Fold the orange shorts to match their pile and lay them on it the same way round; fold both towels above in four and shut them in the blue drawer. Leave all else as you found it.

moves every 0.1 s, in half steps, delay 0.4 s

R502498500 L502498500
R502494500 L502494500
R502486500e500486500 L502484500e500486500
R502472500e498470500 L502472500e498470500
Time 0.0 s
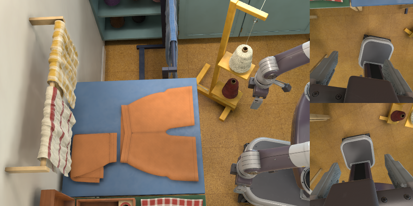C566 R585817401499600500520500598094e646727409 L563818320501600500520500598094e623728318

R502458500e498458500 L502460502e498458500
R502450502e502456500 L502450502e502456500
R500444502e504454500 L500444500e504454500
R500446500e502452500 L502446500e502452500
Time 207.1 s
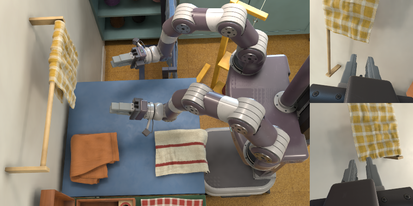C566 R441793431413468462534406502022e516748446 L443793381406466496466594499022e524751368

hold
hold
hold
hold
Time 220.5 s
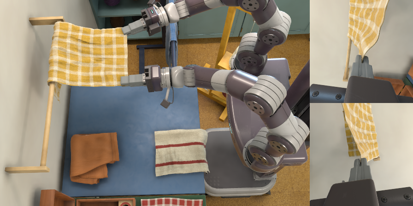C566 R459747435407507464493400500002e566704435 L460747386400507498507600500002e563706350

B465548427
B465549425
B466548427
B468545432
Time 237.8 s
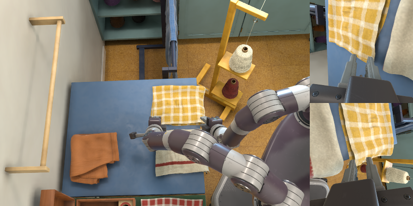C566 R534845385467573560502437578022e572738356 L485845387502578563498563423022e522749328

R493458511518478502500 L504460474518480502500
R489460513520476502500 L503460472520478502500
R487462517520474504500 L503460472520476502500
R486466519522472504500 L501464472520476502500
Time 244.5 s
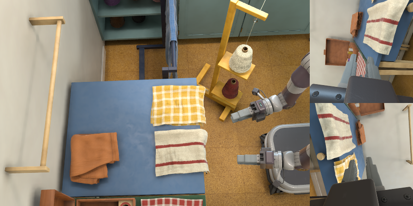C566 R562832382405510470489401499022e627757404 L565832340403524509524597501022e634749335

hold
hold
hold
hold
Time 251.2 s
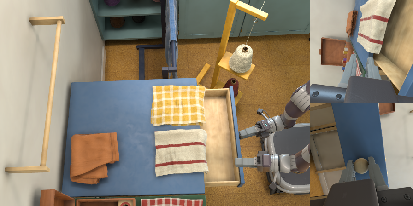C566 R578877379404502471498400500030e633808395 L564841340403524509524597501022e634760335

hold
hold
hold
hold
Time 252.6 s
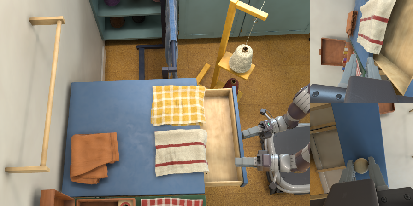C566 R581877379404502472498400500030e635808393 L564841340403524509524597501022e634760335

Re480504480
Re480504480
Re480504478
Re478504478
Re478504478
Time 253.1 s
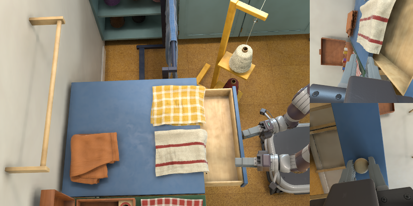C566 R581877379404502471498400500030e633808392 L564841340403524509524597501022e634760335

Re478504476
R516498503
R524498502
R536498503
R547498504
R555498503
R563498504
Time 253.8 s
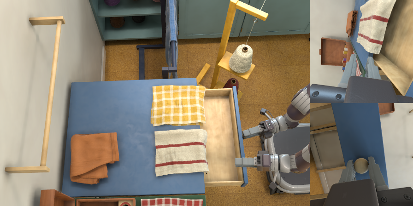C566 R582877379404502471498400500030e633808392 L564841340403524509524597501022e634760335

R569498504
R571496504
R565496504502498502500
R555496503
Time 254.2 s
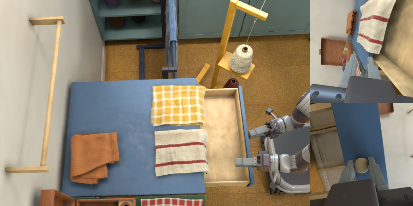C566 R590877379404502471498400501030e638809388 L564841340403524509524597501022e634760335

R543496504
R534496503
R502498502500500500500
hold
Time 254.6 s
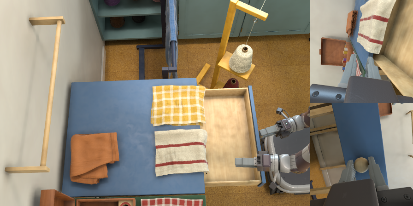C566 R602877380404502471498400501030e647810382 L564841340403524509524597501022e634760335

hold
hold
hold
hold
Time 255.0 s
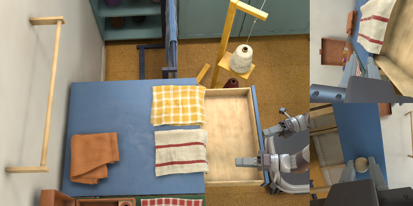C566 R604877380404502471498400500030e651811381 L565841340403524509524597501022e634760335

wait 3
R504498502500500500514
R506498503
R507496505500500502500
R507498507
R506502524500496500500
R502500502500500500500
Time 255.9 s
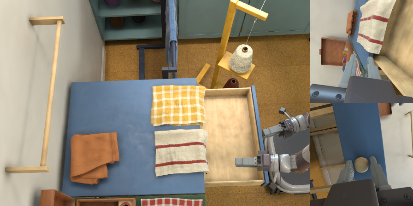C566 R604877380404502471498400500044e651811381 L565841340403524509524597501022e634760335

hold
R502500502
hold
hold
R502500502
Re491502491
Re489504485
R502498502
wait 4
R494500501
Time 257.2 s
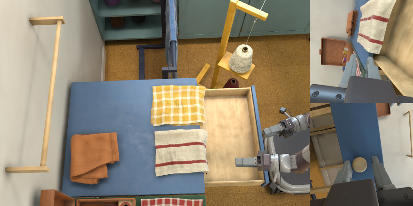C566 R605876380404501472499400501044e651810380 L565841340403524509524597501022e634760335

R488500501500498500500
R486500501500496500500
R488500501
R492500503
hold
R498498502500500498500
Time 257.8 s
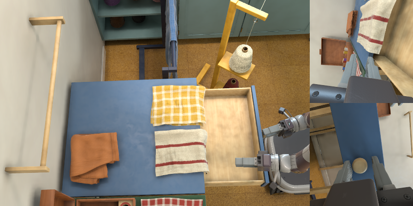C566 R603876380404501471499400501044e649810381 L565841340403524509524597501022e634760335

hold
hold
R498498500500500500500 B499500500
B491500500
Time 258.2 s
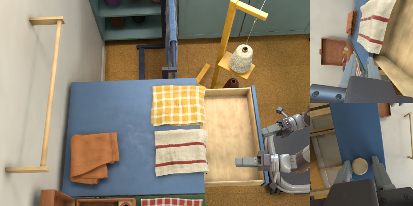C566 R602876380405501470499400500044e647811383 L565841340403524509524597501022e634760335

B477500500
B469500500
B471500500
B484500500
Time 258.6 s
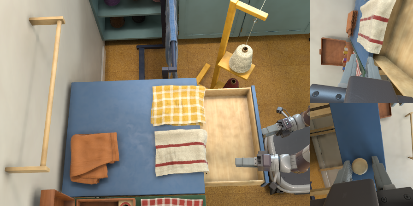C566 R602876380405501469499400500044e647810383 L565841340403524509524597501022e634760335

hold
hold
hold
hold
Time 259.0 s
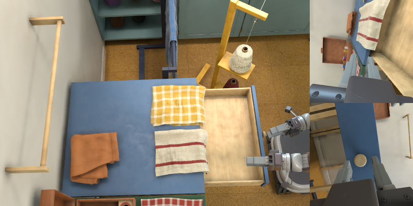C566 R614876380405501469499400500044e658810384 L578840340403523509523597501022e646760336

hold
hold
hold
R497474506500496498500
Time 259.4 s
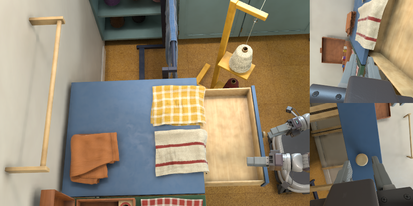C566 R613877380405502469498400500044e658810384 L576841340403524509524597501022e647760336

R493450511500490498500
R489440509500488498500
R485442507500488498500
R483444508498490498500
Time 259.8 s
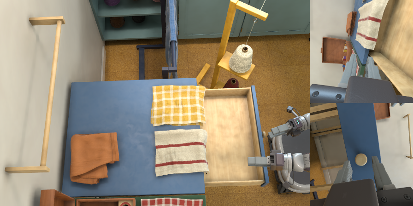C566 R613876380405502469498400500044e659810384 L577841340403524509524597501022e647760336

R478444506498492496500
R474446504500494496500
R470450505500494496500e506428562
R464456503499498494500
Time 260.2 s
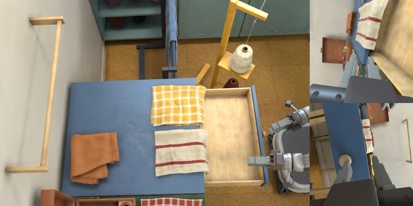C566 R611865382407504462496400499044e650798390 L577841340403524509524597501022e647760336

R456458502499502492500
R447464495501504492500
R443470491501504492500
R445476493501506490500
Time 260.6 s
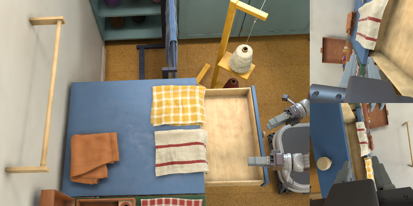C566 R605854383410507458493400500044e646784399 L577841340403524509524597501022e647760336

R449480495501508490500
R449484495501508492500
R449486495501508492500
R447488495503508490500
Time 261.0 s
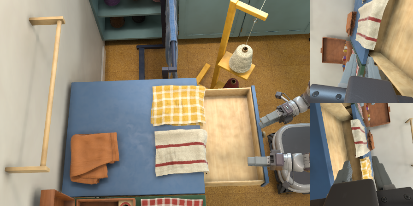C566 R594847382409512459487401499044e645772404 L577841340403524509524597501022e647760336

R453492492503508490500
R471496495
hold
hold
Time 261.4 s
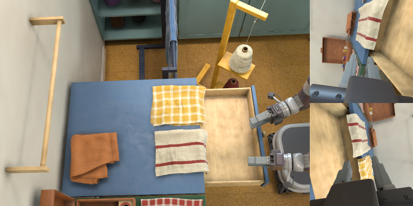C566 R582843381408519465480402499044e644765405 L577841341403524509524597501022e647760336

hold
hold
R473502492500504498540 L474506502500498498540
R442508485502508496500 L444514503499496494540
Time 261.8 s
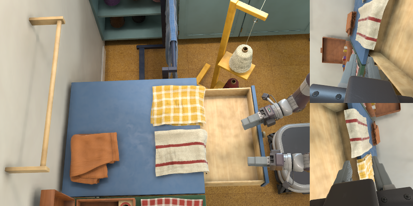C566 R575843379408524468476403499044e643762405 L577841340403524509524597501022e647760336

R434514484503508494500 L434518502497494492540
R439512487503508494500 L440518501497494492522
R445512491503510494500 L446516503499494494500
R451512492503510494500 L452514502499496494500
R455512494501506494500 L454516500
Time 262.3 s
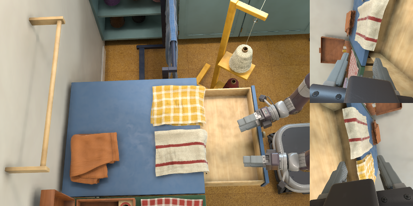C566 R569843378408525471474403499080e642764404 L571842341404525507526597502062e645762337

R458514498 L458516500498498496500
R462516499500500498500 L460516500
R464516499500500498500 L462516501500500498500
R466516499500500498500 L466516499502500498500
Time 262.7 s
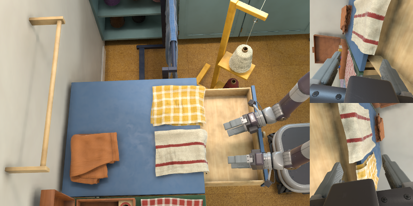C566 R557847375407530478470405498084e638768402 L558847341405530503530595502084e640766339

R470516501500500498500 L470516499500500496500
R472518503500500498500 L474516498
R478518502500500498500 L480516500500500498500
R488510503 L490508499
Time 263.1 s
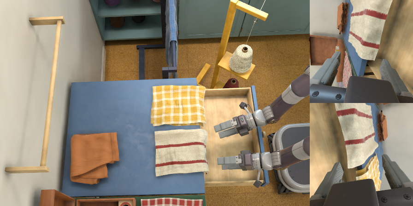C566 R548850374408532478468405499084e635774403 L549851341405532503532595501084e636771339

L498500500
hold
hold
R496508500 L496504500
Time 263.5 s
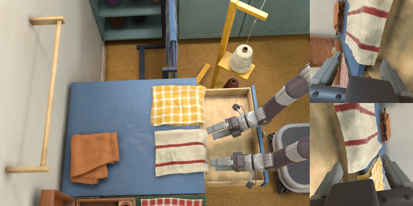C566 R541854374408533479466406499084e632780404 L543855340406534503534594501084e634776339

R490518501 L490512501
R486520501 L486514499
R486518499 L484514499
R478512500 L478508500
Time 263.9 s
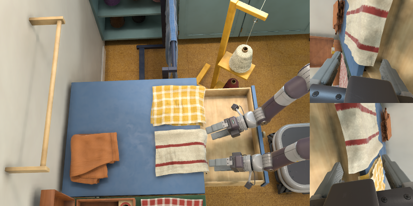C566 R541855374408533478466406499084e632780404 L542855340406534503534594502084e634777339

R470508499 L470508501
R462508499 L464508499
R460508500 L462506499
R468504501 L468502499
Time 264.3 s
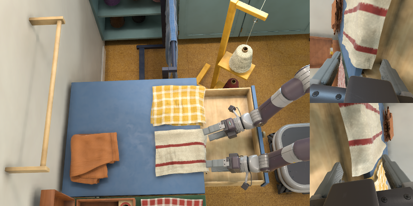C566 R538859374408534479466406499084e630786404 L539858340406534503534594502084e632781339

R478500500 L478500500
R492492501 L492494501
R504484502 L504486502
R512478501 L512480501
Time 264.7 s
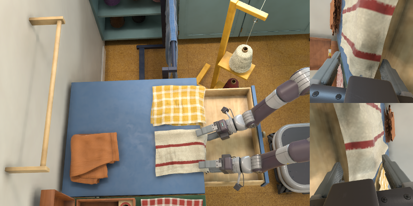C566 R529862373408533479466406499084e628793405 L531860340406534503534594502084e630787338

R512474501 L512476501
R514476501 L512480501
R514478501 L512480501
R512476501 L512480501
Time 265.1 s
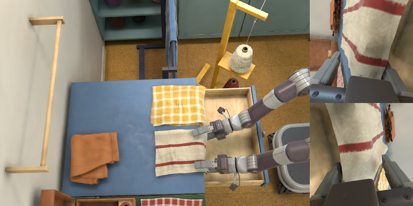C566 R527861373408534479466406499084e627795405 L528860339406534503534594502084e629789338

R512478503 L514482501
R512480503 L512482503
R510482501 L510482503
R508484501 L508484501
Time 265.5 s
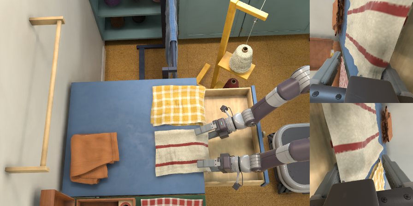C566 R529856373408533478466406499084e628788405 L531856340406534503534594502084e630783339

R508484501 L508486501
L506488501
hold
hold
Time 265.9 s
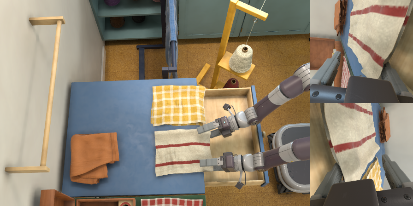C566 R531852374408533478466406499084e629783405 L533852340406534503534594502084e632779339

hold
R508498501500500500495 L508498501500500500495
R514498503 L514500501
R516500503500500500495 L516500501500500500495
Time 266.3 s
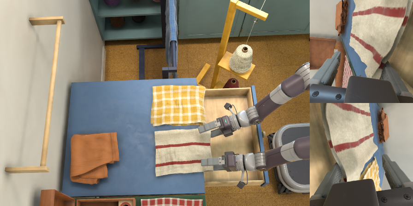C566 R532850374408533478466406499084e630781405 L534850340406534503534594502084e632777339

R514500501 L514500501
R510500499500500500495 L508498501500500500495
L504498502
R502498502500500500495 L502498502500500500495
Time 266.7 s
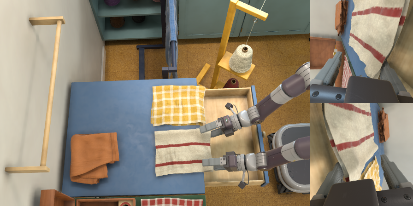C566 R534851374408534479466406499074e630780405 L536851340406534503534594502074e632776339

hold
R502496502500500500495 L502498502500500500495
hold
R502498500500500500495 L502496500500500500495
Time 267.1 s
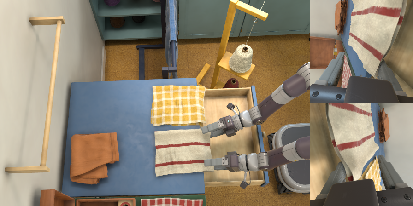C566 R535851374408534479466406498064e630780404 L537851340406534503534594502064e633776339

hold
R502498500500500500495 L500498500500500500495
L500498502
R502496502500500500495 L502498502500500502495
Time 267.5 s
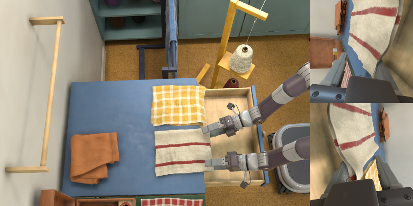C566 R535851374408534479466406498054e630779405 L537851340406535503535594502054e633776339

hold
R502498502500500500495 L502498500500500500495
hold
R500498502500500500495 L502496502500500500495
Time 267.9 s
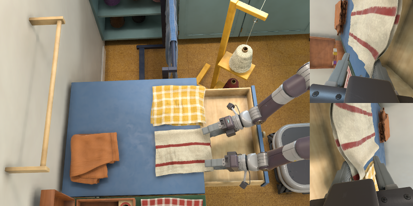C566 R535851374408534479466406498044e630779404 L537851340406534503535594502044e633776339

hold
R502498500500500500495 L502498502498500500495
hold
R502498502500500502495 L502498500500500500495
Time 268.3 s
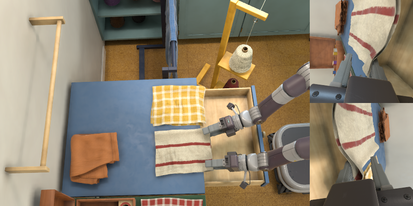C566 R535851374408534479465406498034e630779404 L537851340406534503534594502034e633776339

R502496502
R502498502498500500495 L502498502500500500495
hold
R502498502500500500495 L502496502500500500495
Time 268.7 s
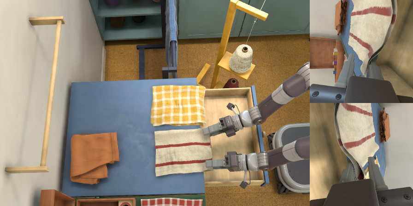C566 R535851374408534479465406498024e630779404 L537851340406534503534594501024e633776339

hold
R502496500500500500496 L502498500500500500496
hold
R502498500500500500497 L502498500500500500497
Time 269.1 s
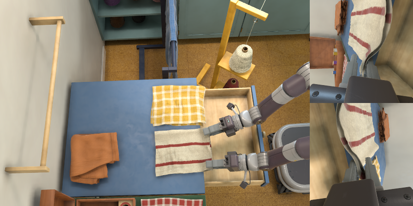C566 R535851374408534478466406499014e630780405 L537851340406534503534594501014e633776339

hold
R502498502500500500497 L502496502500500500497
hold
hold
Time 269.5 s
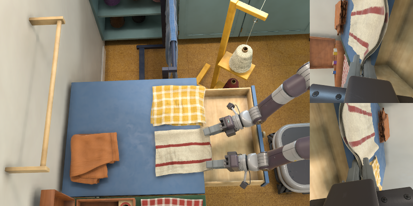C566 R535851374408534479466406499004e630779405 L537851340406535503535594502004e633776339

R502498500500500500504
hold
L502498500500500502504
hold
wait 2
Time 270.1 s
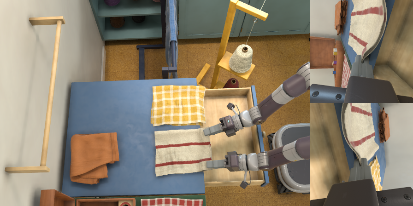C566 R535851374408534479466406499003e630779404 L537851340406535503535594502003e633776339

hold
R502472502 L500474502500500498500
R502448502500500498500 L502448502500500496500
R502438502500500496500 L504436502
R502438502 L504438502500500498500
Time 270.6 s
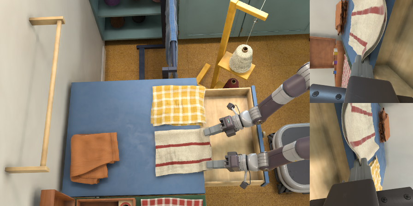C566 R535851374408534479466406498003e630779404 L537851340406534503534594502003e633776339

R502440502500500496500 L502440502500500496500
R504440502 L502438500500500496500
R504434500502500496500 L504434500500500496500
R506430499501500494500 L506432501499500494500
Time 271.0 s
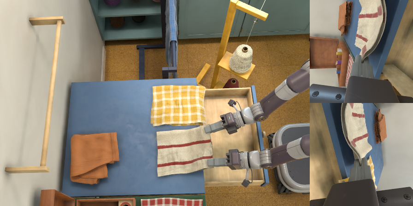C566 R536841374409535478464407499003e632772405 L537841340407536503536593502003e635768339

R512426499499500492500 L510428501501500492500
R516426501499500492500 L514424501501500492500
R516430499501500494500 L518428498499500494500
R518438498501500494500 L520438498499500492500
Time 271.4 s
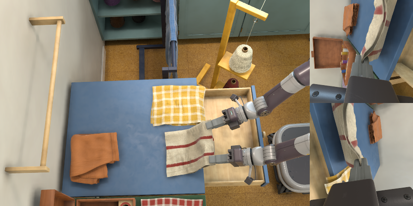C566 R536828374410538479461408498003e635761407 L538828340408539503539592502003e639758339

R520452498499500492500 L520454498499500492500
R524468498499500492500 L522468498501500494500
R532486499501500494500 L530484499499500494500
R540496500502500496500 L540496498499500494500
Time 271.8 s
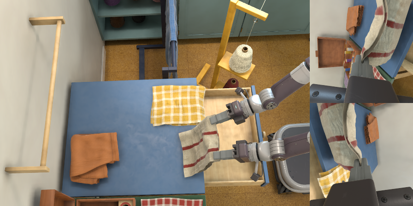C566 R539813373412543479457410498003e641748409 L541813340410543503543590502003e646745339

R550502499500500496500 L550502499500500496500
R556506497499500494500 L556504499502500496500
R554506499499500494500 L554506497501500494500
R550508499 L548508498499500494500
